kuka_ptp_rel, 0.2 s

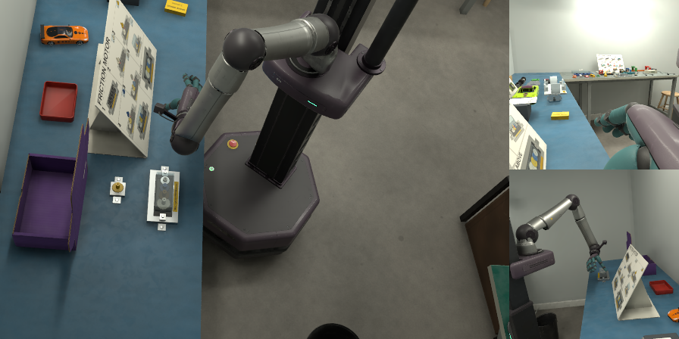R joints 14 65 -3 95 135 -85 23, 319 -270 162, -30 -67 -68, -92 1 40, 96, tips 15 -12 123, 21 106 124, 4 106 125, -13 107 122, -28 104 102. Torso joints 831. Base. Camera 1281 290 1730, -49 -13 -86, -55 81 20

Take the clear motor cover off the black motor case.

PTP_REL {A1 -0.12, A2 -0.02, A3 0.09, A4 0.11, A5 -0.25, A6 0.13, A7 -0.21}
